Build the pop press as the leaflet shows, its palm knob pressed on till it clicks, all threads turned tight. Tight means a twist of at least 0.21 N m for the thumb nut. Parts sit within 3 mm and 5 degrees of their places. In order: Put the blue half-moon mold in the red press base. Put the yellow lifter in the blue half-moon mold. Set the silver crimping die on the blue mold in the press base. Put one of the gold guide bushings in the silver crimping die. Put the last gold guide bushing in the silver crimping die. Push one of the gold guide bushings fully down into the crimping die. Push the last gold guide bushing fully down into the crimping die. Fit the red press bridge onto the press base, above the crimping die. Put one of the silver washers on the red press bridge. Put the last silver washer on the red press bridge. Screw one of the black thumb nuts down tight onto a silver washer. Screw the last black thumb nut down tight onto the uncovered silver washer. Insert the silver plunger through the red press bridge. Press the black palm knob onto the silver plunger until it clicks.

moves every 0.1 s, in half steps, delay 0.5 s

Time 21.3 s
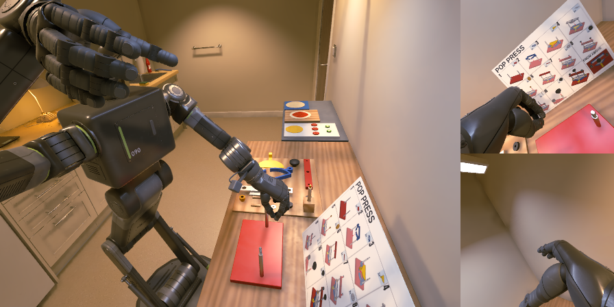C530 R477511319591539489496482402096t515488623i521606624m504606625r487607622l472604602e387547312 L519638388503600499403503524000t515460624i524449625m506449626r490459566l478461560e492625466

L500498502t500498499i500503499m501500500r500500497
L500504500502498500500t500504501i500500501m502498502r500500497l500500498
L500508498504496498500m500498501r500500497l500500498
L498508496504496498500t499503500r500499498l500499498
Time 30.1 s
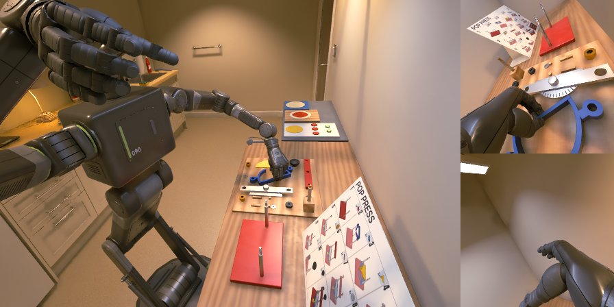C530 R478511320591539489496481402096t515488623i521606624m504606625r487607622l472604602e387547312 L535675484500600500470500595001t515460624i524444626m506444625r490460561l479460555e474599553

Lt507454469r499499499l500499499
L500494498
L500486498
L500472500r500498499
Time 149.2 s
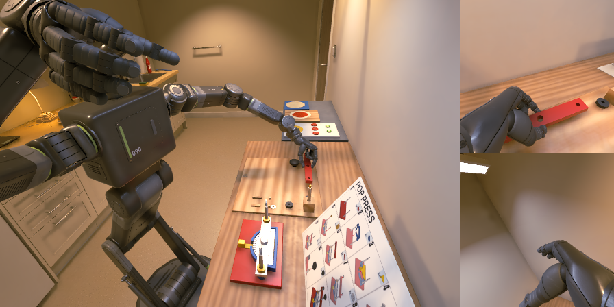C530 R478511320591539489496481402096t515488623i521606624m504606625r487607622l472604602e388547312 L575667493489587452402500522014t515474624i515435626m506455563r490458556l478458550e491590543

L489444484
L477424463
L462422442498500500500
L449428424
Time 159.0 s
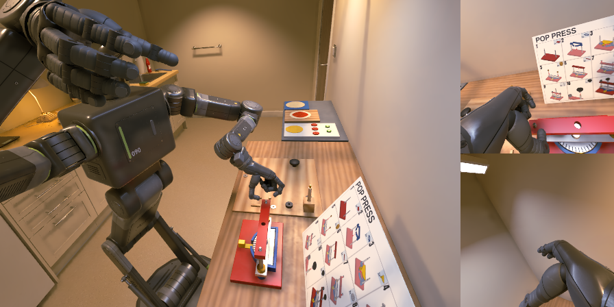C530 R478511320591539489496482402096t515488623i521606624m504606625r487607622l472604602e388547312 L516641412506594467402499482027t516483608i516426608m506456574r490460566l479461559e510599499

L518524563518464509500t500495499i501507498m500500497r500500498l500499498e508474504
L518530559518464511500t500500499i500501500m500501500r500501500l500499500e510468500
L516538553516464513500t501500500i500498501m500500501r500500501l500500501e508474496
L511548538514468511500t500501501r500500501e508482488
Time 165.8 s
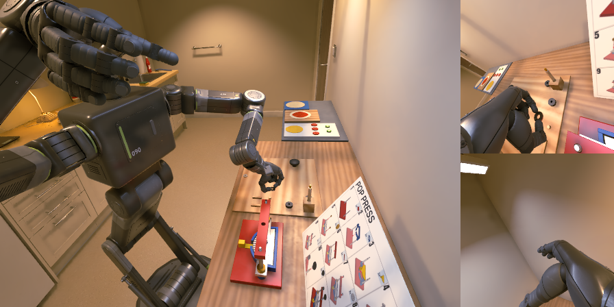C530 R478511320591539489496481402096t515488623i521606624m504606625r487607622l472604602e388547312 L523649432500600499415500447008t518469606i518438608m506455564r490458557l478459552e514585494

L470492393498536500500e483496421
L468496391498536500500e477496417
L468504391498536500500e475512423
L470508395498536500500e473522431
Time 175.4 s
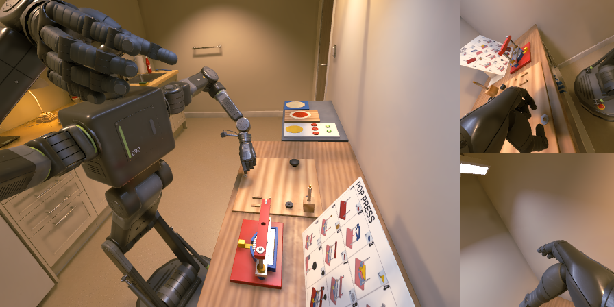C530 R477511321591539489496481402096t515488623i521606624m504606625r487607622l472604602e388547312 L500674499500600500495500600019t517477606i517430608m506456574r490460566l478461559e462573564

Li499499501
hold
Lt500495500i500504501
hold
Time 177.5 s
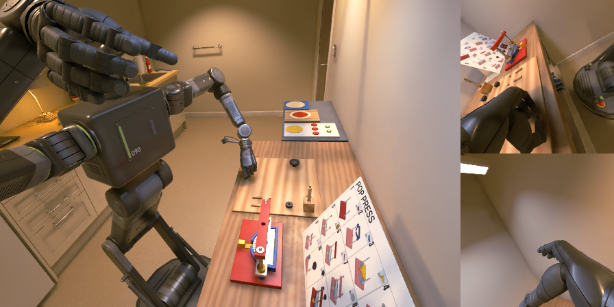C530 R477511320591539489496481402096t515488623i521606624m504606625r487607622l472604602e388547312 L501681499501600500496500600008t517470607i518438608m506456570r490460562l479461556e470574560

L500484500m500499499r500499499l500499499
L500482498
L500478498
L500476498
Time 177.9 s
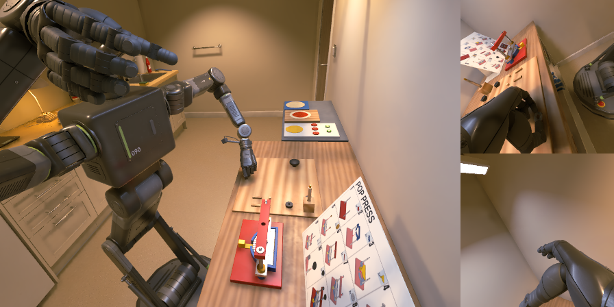C530 R477511320591539489496481402096t515488623i521606624m504606625r487607622l472604602e388547312 L501681499501600500496500600008t518470607i518438608m506456566r490460559l479460554e470574560

L500472498i501505497r499499499
L500470498
L500472498
L500480500
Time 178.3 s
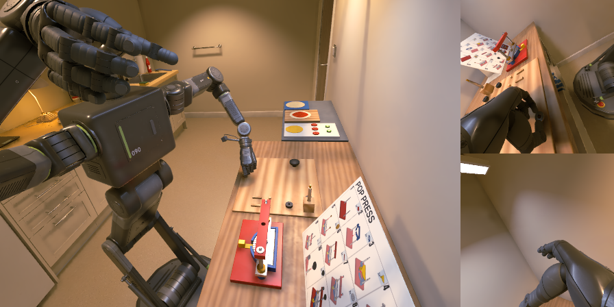C530 R477511320591539489496481402096t515488623i521606624m504606625r487607622l472604602e388547312 L501678499500600500495500600008t518469606i518438608m506455565r490459558l478459553e468573561

hold
hold
hold
L503476486500492500500
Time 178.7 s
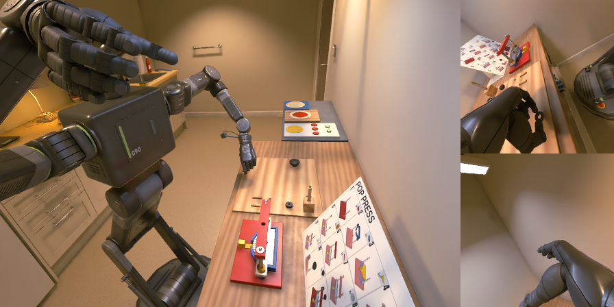C530 R477511320591539489496481402096t515488623i521606624m504606625r487607622l472604602e388547312 L501673499501600500496500600008t518469607i518438608m506455565r490458557l478459553e464571563

L505454470500482500500
L508438448500474500500
L513440428500470500500
L515444415500468500500
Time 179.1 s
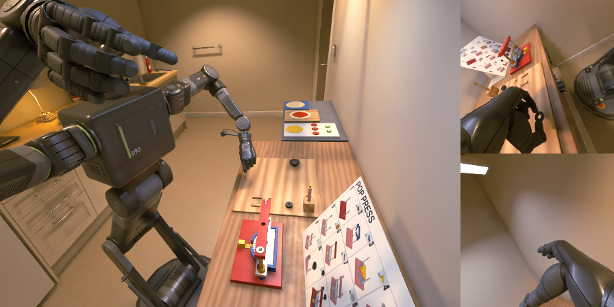C530 R477511320591539489496481402096t515488623i521606624m504606625r487607622l472604602e388547312 L501671499501600500496500600008t518469607i518438608m506455565r490458557l478459553e463571563

L516452411500468502500
L516456411500468502500
L518460409500466500500
L520460403498464500500
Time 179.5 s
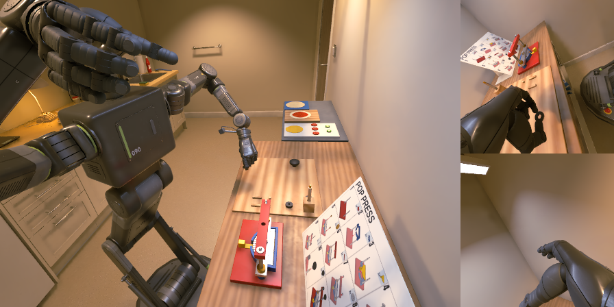C530 R477511321591539489496481402096t515488623i521606624m504606625r487607622l472604602e388547312 L502663493501600501483500599008t518469607i518438608m506455565r490458557l478459553e461569564

L522460395498462498500
L522462391498460500500
L522464389500460500500
L520468391500462500500e604524398
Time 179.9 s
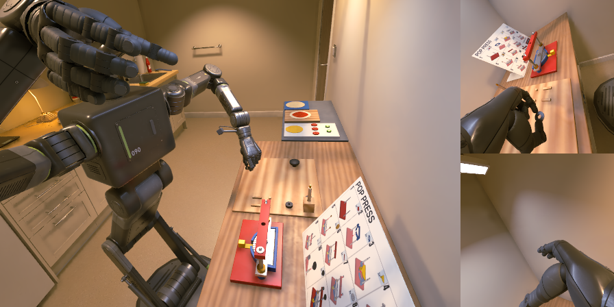C530 R477511320591539489496481402096t515488623i521606624m504606625r487607622l472604602e388547312 L505654475499600501463499593008t518469607i518438608m506455565r490458557l478459553e467570561

L518470389500462498500
L520472389500462498500
L518476391500462500500
L518484395500464500500
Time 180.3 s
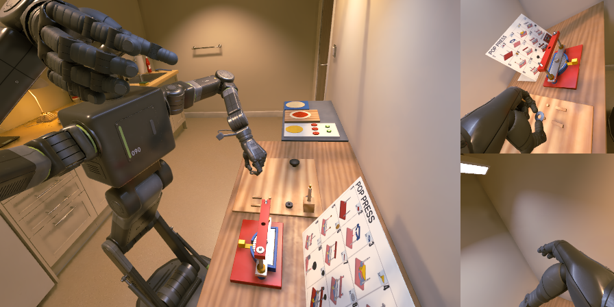C530 R477511320591539489496481402096t515488623i521606624m504606625r487607622l472604602e388547312 L509646455500600500441500581008t518469607i518438608m506455565r490458557l478459553e483576552

L516494407500470500500
L511506428498476500500
L505524462500486498500
L500530488500494498500
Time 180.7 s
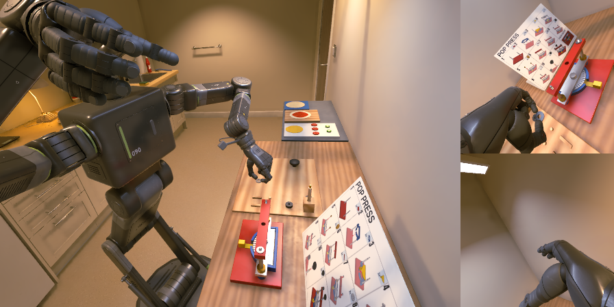C530 R478511320591539489496481402096t515488623i521606624m504606625r487607622l472604602e388547312 L513641433500600500422500563008t518469607i518438608m506455565r490458557l478459553e502581530

L498522502
hold
hold
hold
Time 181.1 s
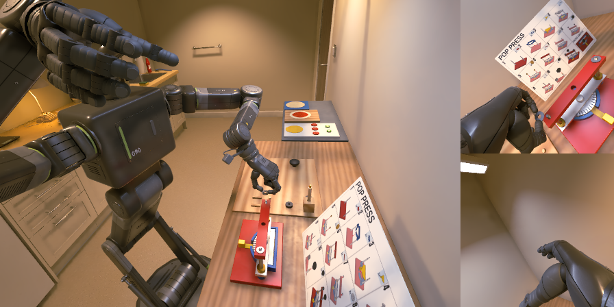C530 R478511320591539489496482402096t515488623i521606624m504606625r487607622l472604602e388547312 L516641416499600500412500547008t518469607i518438608m506455565r490458557l478459553e512585507

hold
hold
hold
L498498504
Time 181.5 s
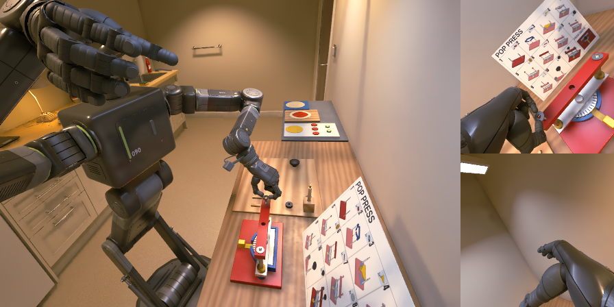C530 R477511320591539489496482402096t515488623i521606624m504606625r487607622l472604602e388547312 L516645415500600500411500546008t518469607i518438608m506455565r490458557l478459553e512587504

hold
L498498504
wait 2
L500504500e502494498
L500512498
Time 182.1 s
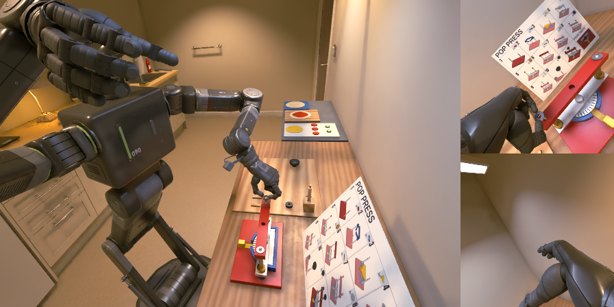C530 R478511320591539489496482402096t515488623i521606624m504606625r487607622l472604602e388547312 L516645416500600500411500546008t518469607i518438608m506455565r490458557l478459553e512587504

L500514498
L498514500
hold
hold
hold
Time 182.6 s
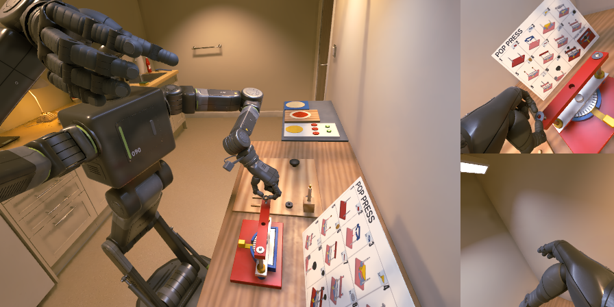C530 R478511320591539489496482402096t515488623i521606624m504606625r487607622l472604602e388547312 L516645416500600500411500546008t518469607i518438608m506455565r490458557l478459553e512587504

L498504502
L498510502
hold
Lt499498499i501506497
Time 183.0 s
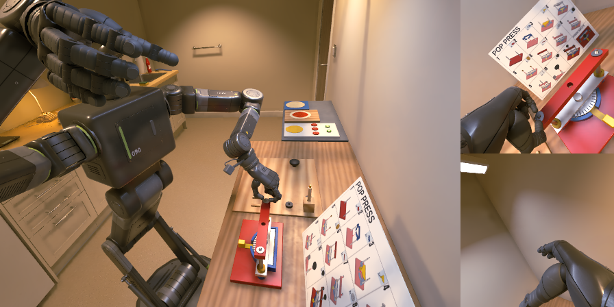C530 R478511320591539489496482402096t515488623i521606624m504606625r487607622l472604602e388547312 L516648415500600500411500546008t518469607i518438608m506455565r490458557l478459553e512588504

hold
hold
Lt500499499i500503498
Lt501500500i500499500
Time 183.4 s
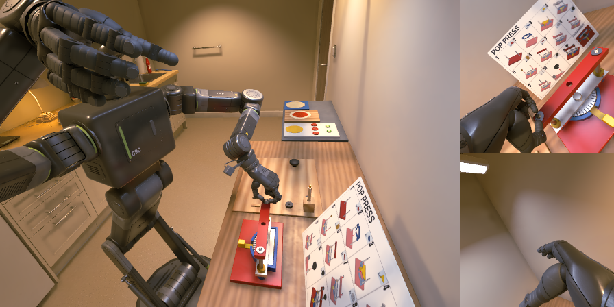C530 R478511320591539489496482402096t515488623i521606624m504606625r487607622l472604602e388547312 L516649415500600500411500546008t518469607i518438608m506455565r490458557l478459553e512589504

Lt500501500
Lt500502500i500498500
Lt499505500i499495500m500501502r500500502l500500502
Lt499507500i499492500m500501505r500500503l500500503
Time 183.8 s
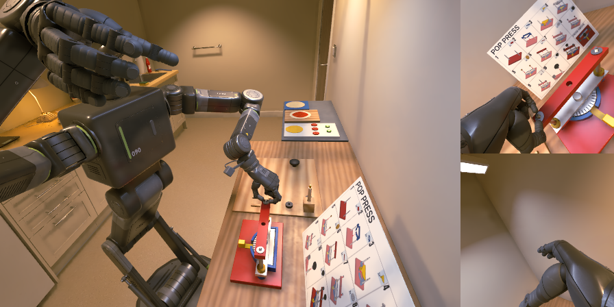C530 R478511320591539489496482402096t515488623i521606624m504606625r487607622l472604602e388547312 L516649415500600500411500546008t517469607i518438608m506455565r490458557l478459553e512589504

Lm500500506r500500504l500500503
Lm500500506r500500503l501502503
Lm500500504r501502504l501502503
Lm500500503r500502504l501501503
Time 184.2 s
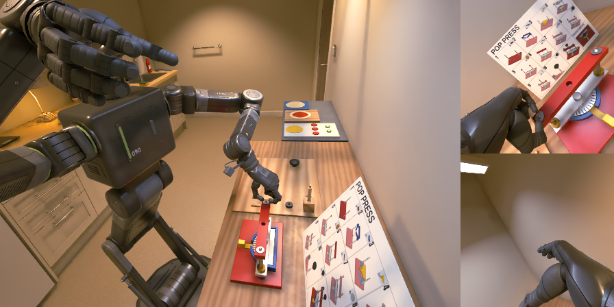C530 R478511320591539489496482402096t515488623i521606624m504606625r487607622l472604602e388547312 L516649415500600500411500546010t518471607i518437608m506455565r490458557l478459553e512589504

Lr500501503
hold
L500496502r500500501l500500501
L500492502
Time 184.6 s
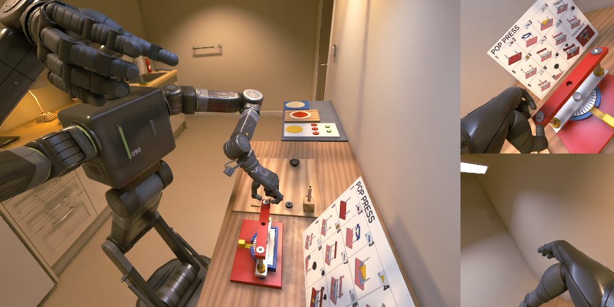C530 R478511320591539489496482402096t515488623i521606624m504606625r487607622l472604602e388547312 L516649415500600500411500546019t517477607i517430608m506456571r490458562l478460556e512589504

L498484502
L498474502
L498464502
L498458502
L498466502
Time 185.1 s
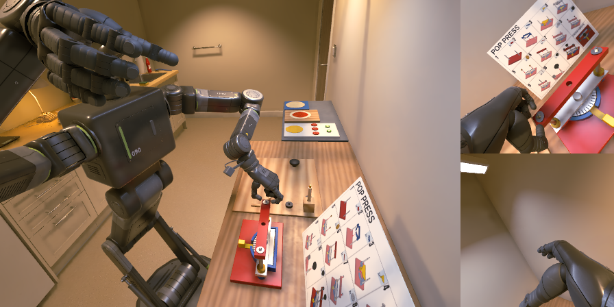C530 R478511320591539489496482402096t515488623i521606624m504606625r487607622l472604602e388547312 L516649415500600500411500546020t517477607i517429608m506456574r490460566l479461559e512589504

L500480502
hold
hold
hold
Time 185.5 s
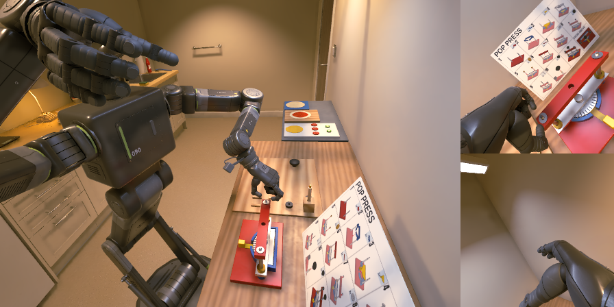C530 R478511320591539489496482402096t515488623i521606624m504606625r487607622l472604602e388547312 L516645415500600500411500546020t517477607i517429608m506456574r490460566l479461560e512587504

Lt500500501i500499502m500500501
Lt501505508i500492510m499500512
Lt501517516i501479516m498487534
Lt501528515i503474513m499456547
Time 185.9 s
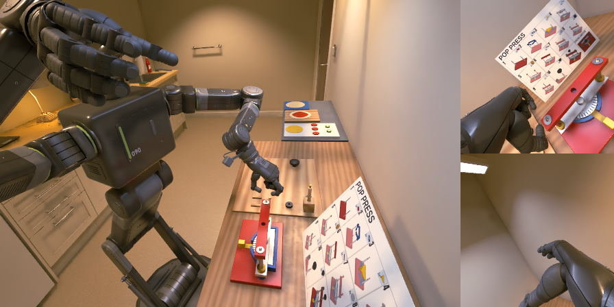C530 R478511320591539489496482402096t515488623i521606624m504606625r487607622l472604602e388547312 L516641415500600500411500546020t517477607i517429608m506456574r490460566l479461560e512585504

Lt498528507i505475505m501442536
Lt498517501i506487500m502459515
Lt498508498m501476501
Lt499503499i502499500
hold
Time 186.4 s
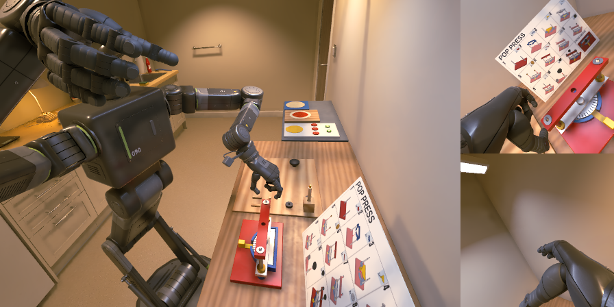C530 R478511320591539489496482402096t515488623i521606624m504606625r487607622l472604602e388547312 L516641415500600500411500546042t518489620i517413623m505451600r490460566l479461560e512585504

Lm500498500
hold
L502496506500494500500t500489502i500505501m500506500
L512494512500484500500t500483502i500511501m500512500
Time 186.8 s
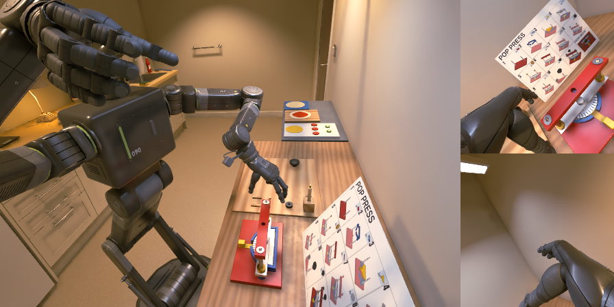C530 R478511320591539489496482402096t515488623i521606624m504606625r487607622l472604602e388547312 L516641415500600500411500546096t516511623i524394624m506397626r490460566l479461560e512585504

L521496523500474500500t500485501i500512501m500512500
L529500531500464500500t499489500i500512500m500512500e500498506
L533504537500460500500t499490500i500511500m500512500e500496508
L535506537500458500500t500487500i500511500m500512500
L535510537500458500500t500494500i500511500m500512500
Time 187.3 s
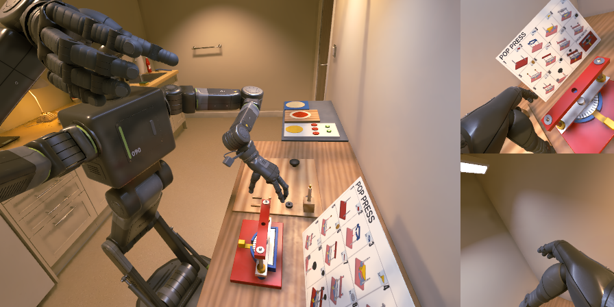C530 R478511320591539489496482402096t515488623i521606624m504606625r487607622l472604602e388547312 L517640416500600500410500544094t515507624i524398625m506397625r490460566l479461560e512585504

L535512535500458500500t500497500i500504500m500505500
L535514535500458498500t500498500i500505500m500505500
L533516535500458498500i500504500
L531520535500456500500t500497500
